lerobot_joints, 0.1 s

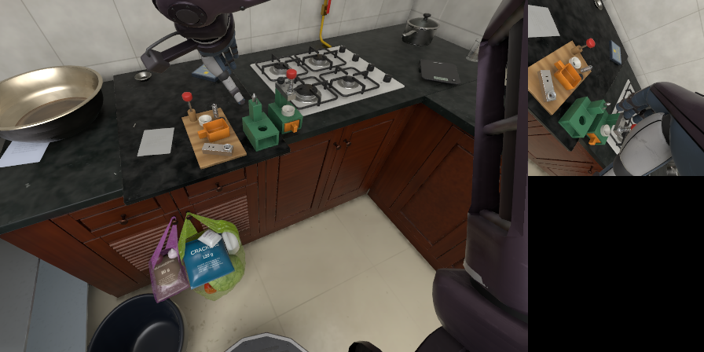R joints 139 13 -124 98 92 -67 59, 531 -33 352, 7 -37 -93, 98 20 -1, 81, tips 13 -10 103, 18 89 104, 3 90 105, -11 90 102, -24 88 86. Torso joints 697. Base. Head -11 50. Camera 127 -16 574, 63 -12 -77, -19 -98 0
{"j1.pos": 138.6, "j2.pos": 13.3, "j3.pos": -124.4, "j4.pos": 97.5, "j5.pos": 92.1, "j6.pos": -66.8, "j7.pos": 58.6, "grip.pos": 100, "thumb_x.pos": 12.6, "thumb_y.pos": -10.4, "thumb_z.pos": 103.3, "index_x.pos": 17.7, "index_y.pos": 89.0, "index_z.pos": 104.3, "middle_x.pos": 3.3, "middle_y.pos": 89.7, "middle_z.pos": 105.3, "ring_x.pos": -10.5, "ring_y.pos": 90.0, "ring_z.pos": 102.2, "little_x.pos": -23.6, "little_y.pos": 87.9, "little_z.pos": 85.7, "t1.pos": 696.9, "forward.pos": 0.0, "left.pos": 0.0, "turn_left.pos": 0.0, "pan.pos": -10.9, "tilt.pos": 50.1}

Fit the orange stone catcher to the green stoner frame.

{"j1.pos": 138.8, "j2.pos": 13.4, "j3.pos": -124.1, "j4.pos": 97.1, "j5.pos": 92.5, "j6.pos": -67.1, "j7.pos": 58.0, "grip.pos": 100, "thumb_x.pos": 12.5, "thumb_y.pos": -10.3, "thumb_z.pos": 103.3, "index_x.pos": 17.8, "index_y.pos": 89.0, "index_z.pos": 104.3, "middle_x.pos": 3.3, "middle_y.pos": 89.6, "middle_z.pos": 105.3, "ring_x.pos": -10.6, "ring_y.pos": 89.9, "ring_z.pos": 102.2, "little_x.pos": -23.6, "little_y.pos": 87.8, "little_z.pos": 85.8, "t1.pos": 672.1, "forward.pos": 0.0, "left.pos": 0.0, "turn_left.pos": 0.0, "pan.pos": -10.9, "tilt.pos": 50.0}
